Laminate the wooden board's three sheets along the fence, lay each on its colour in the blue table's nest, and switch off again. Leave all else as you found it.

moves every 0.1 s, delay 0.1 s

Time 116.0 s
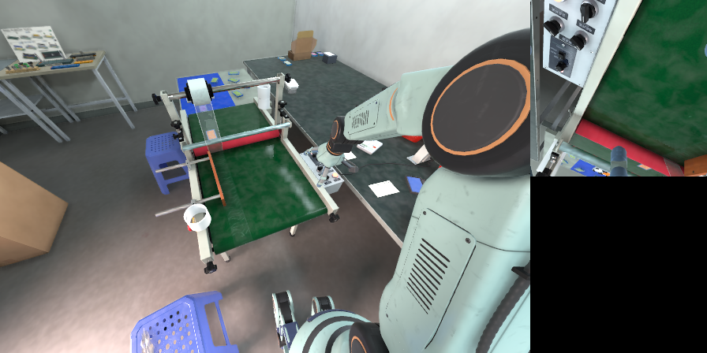C550 R557629373502593537404513473142t500418646i571541646m429541647e552517283 E493550

B444497476
B439497474
B435498473
B434498472
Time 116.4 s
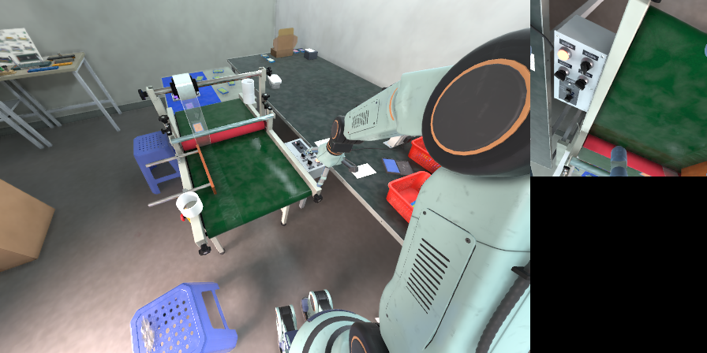C550 R557629373502593537404513473142t500418646i571541646m429541647e551517285 E493550

B434497472
B434497472
B436498473
B439498474
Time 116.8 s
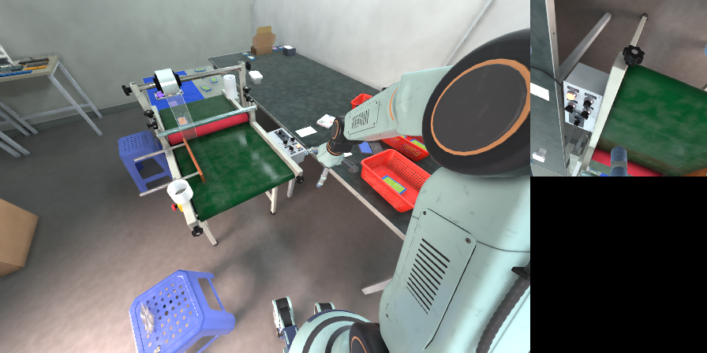C550 R557629373502593537404513473142t500418646i571541646m429541647e552517281 E493550

B443498476
B451498479
B458498482
B467498486
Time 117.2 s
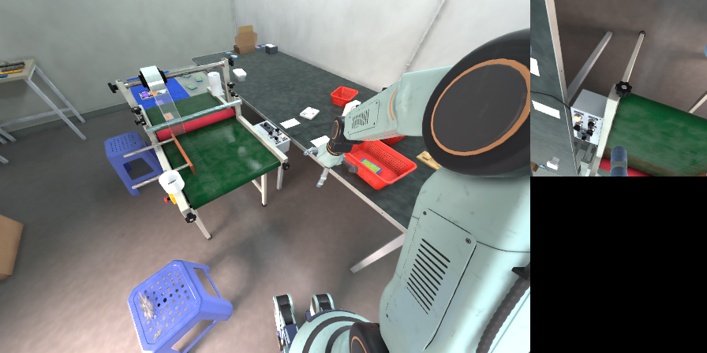C550 R557629373502593537404513473142t500418646i571541646m429541647e552517284 E493550

B476498490
B485499493
hold
B499501500
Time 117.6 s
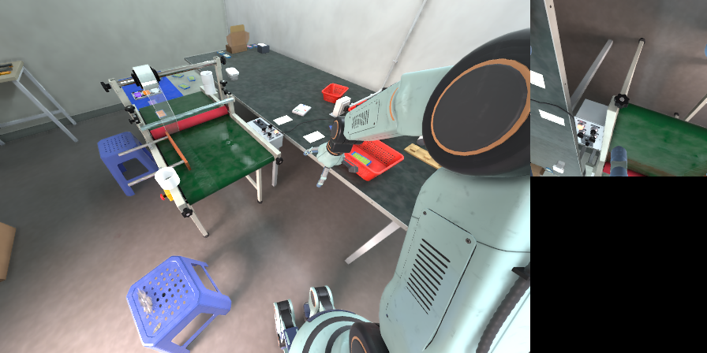C550 R557629373502593537404513473142t500418646i571541646m429541647e552517282 E493550

B499503501
B496504500
B494506500
B493508500
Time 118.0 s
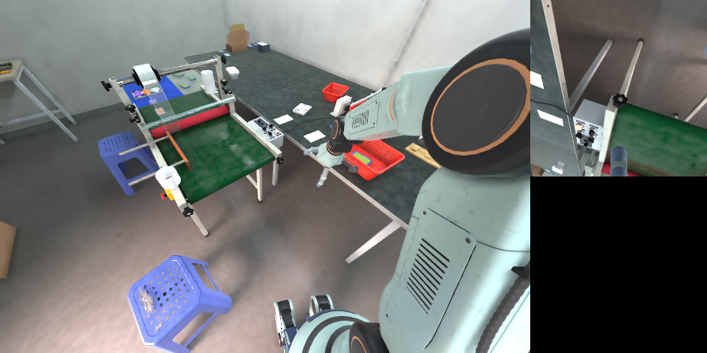C550 R557629373502593537404513473142t500418646i571541646m429541647e553517282 E493550

B492510500
B491512500
B490514500
B488516500
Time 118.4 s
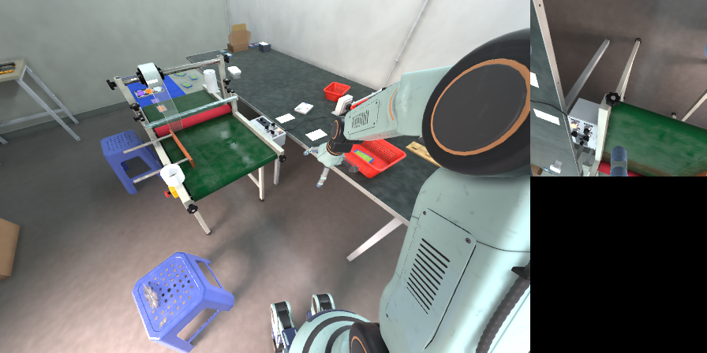C550 R557629373502593537404513473142t500418646i571541646m429541647e553517282 E493550

B487517500
B486519500
B485521500
B483522500
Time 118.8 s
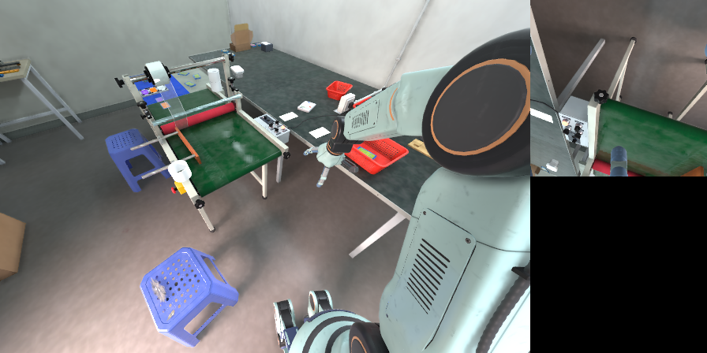C550 R557629373502593537404513473142t500418646i571541646m429541647e552517281 E493550

B482524500
B481526500
B480527500
B479528500
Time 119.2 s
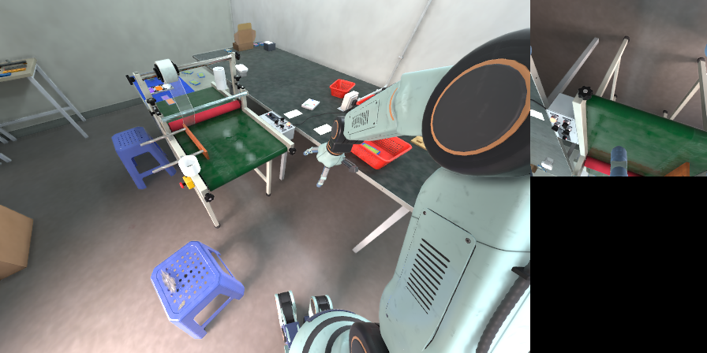C550 R557629373502593537404513473142t500418646i571541646m429541647e554517283 E493550

B478529500
B477531500
B476532500
B475533501
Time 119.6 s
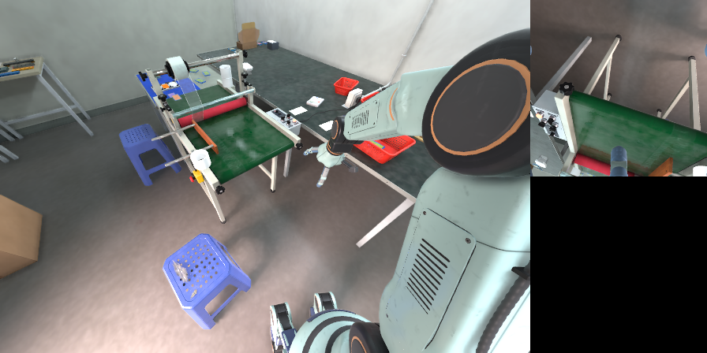C550 R557629373502593537404513473142t500418646i571541646m429541647e554517283 E493550

B475534501
B475535500
B473536500
B473536500
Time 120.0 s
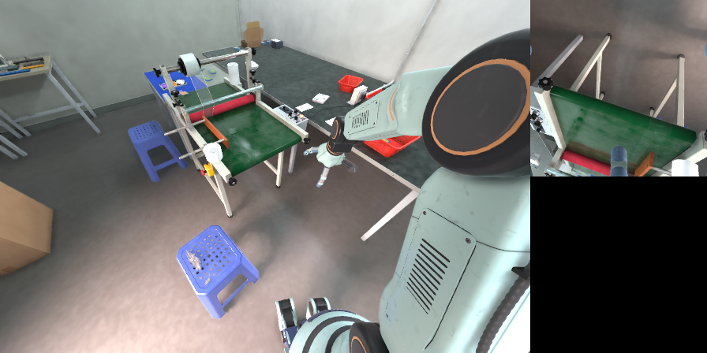C550 R557629373502593537404513473142t500418646i571541646m429541647e554517283 E493550

B472538500
B471538500
B471539500
B471539500
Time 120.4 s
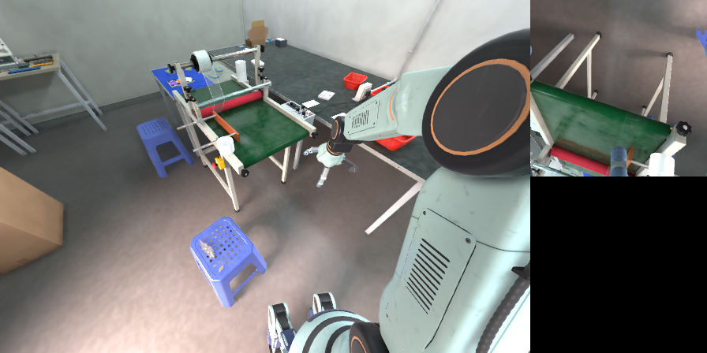C550 R557629373502593537404513473142t500418646i571541646m429541647e555517283 E493550

B471539500
B470540500
B469541500
B470540501
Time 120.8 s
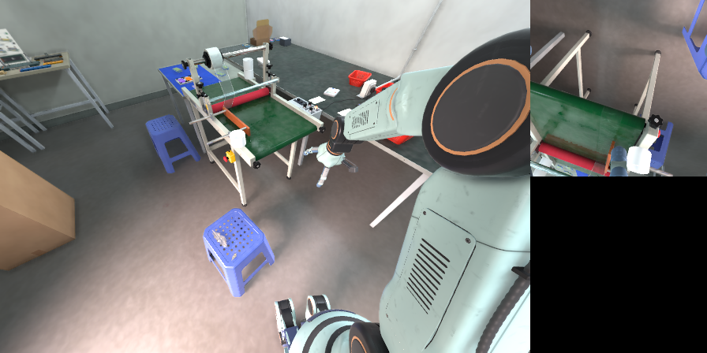C550 R557629373502593537404513473142t500418646i571541646m429541647e554517283 E493550

B470540501
B470540500
B470540500
B470540500
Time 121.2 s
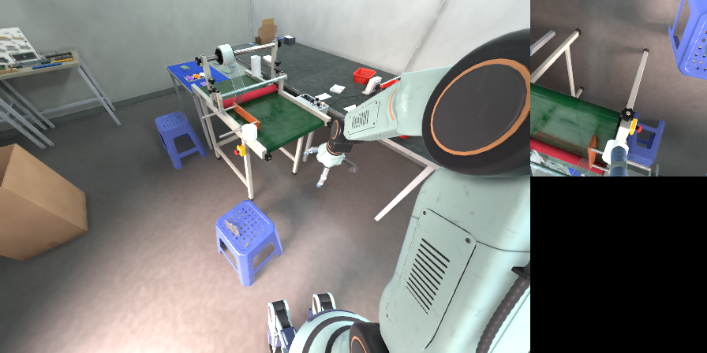C550 R557629373502593537404513473142t500418646i571541646m429541647e554517283 E493550

B471539500
B471540500
B472539500
B472538500
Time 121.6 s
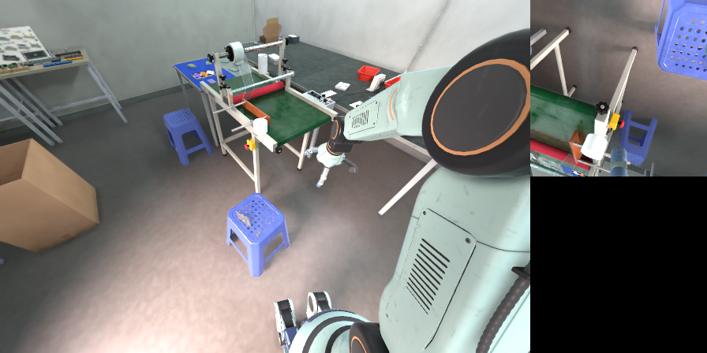C550 R557629373502593537404513473142t500418646i571541646m429541647e554517283 E493550

B472537500
B472536500
B473536500
B474535501
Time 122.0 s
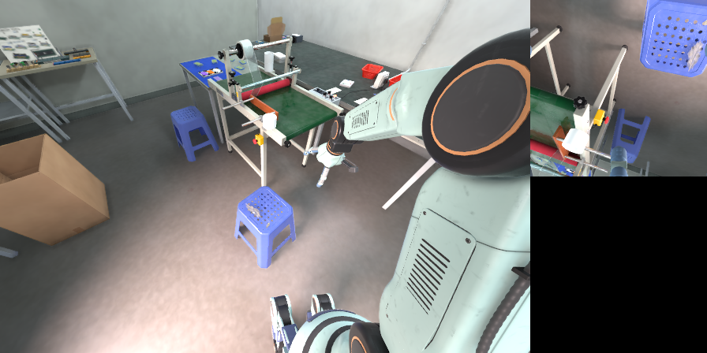C550 R557629373502593537404513473142t500418646i571541646m429541647e552517281 E493550

B474535501
B475533500
B477531500
B478530500
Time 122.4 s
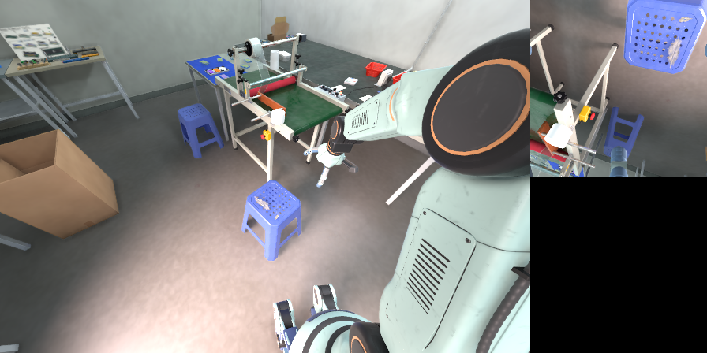C550 R557629373502593537404513473142t500418646i571541646m429541647e554517283 E493550

B478530500
B479528500
B480527500
B480526500
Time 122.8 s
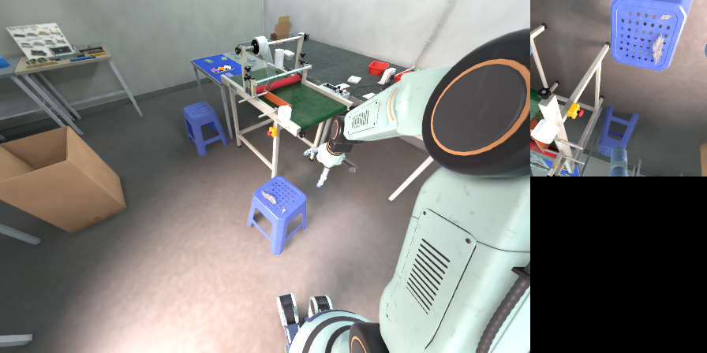C550 R557629373502593537404513473142t500418646i571541646m429541647e554517283 E493550

B482524500
B483522500
B485521500
B486519500
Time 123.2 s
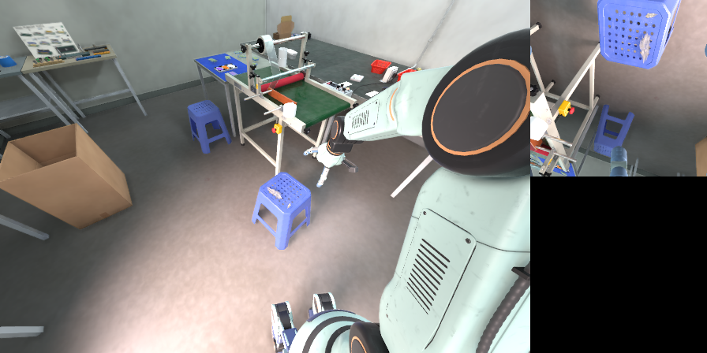C550 R557629373502593537404513473142t500418646i571541646m429541647e554517283 E493550

B487517500
B488515500
B490514500
B491513500
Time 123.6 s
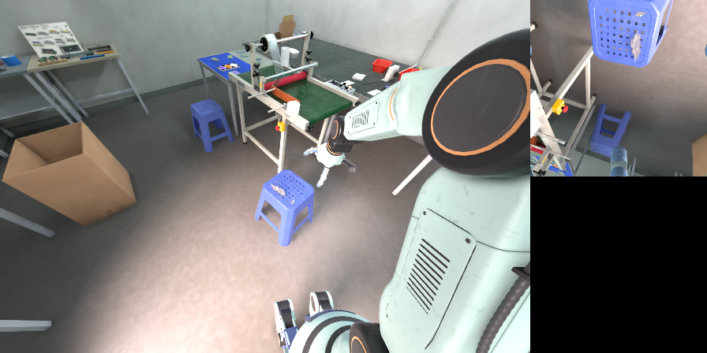C550 R557629373502593537404513473142t500418646i571541646m429541647e553517282 E493550

B492511500
B493508500
B495506500
B497505500
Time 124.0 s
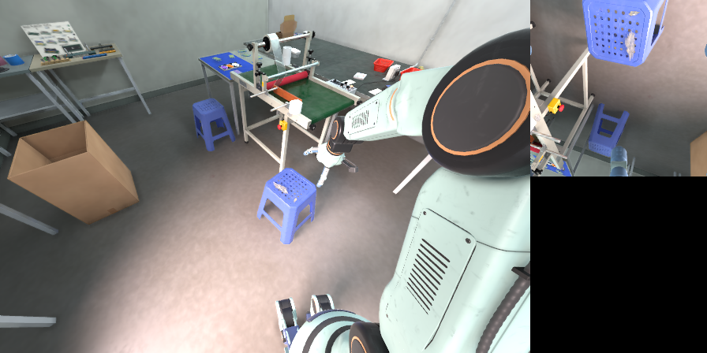C550 R557629373502593537404513473142t500418646i571541646m429541647e553517282 E493550

B498503500
hold
hold
hold
